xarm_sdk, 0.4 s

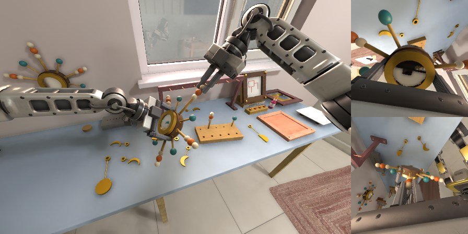R 503 -51 314, -19 55 -81, -69 -66 -29, 16. L 456 56 180, 29 -71 -64, 90 -3 44, 104. Base. Camera 126 8 485, 77 7 -63, 9 -100 0
right.set_servo_cartesian([502.5, -51.0, 314.4, -160.4, 30.4, -36.1])
right.set_gripper_position(123)
left.set_servo_cartesian([455.9, 55.7, 180.2, 145.8, 38.8, 64.9])
left.set_gripper_position(806)
base.move(0.0, 0.0, 0.0)

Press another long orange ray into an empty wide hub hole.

right.set_servo_cartesian([499.5, -44.4, 304.5, -160.4, 30.4, -36.1])
right.set_gripper_position(0)
left.set_servo_cartesian([455.6, 55.9, 181.4, 145.7, 38.9, 64.8])
left.set_gripper_position(728)
base.move(0.1, 0.0, 0.0)
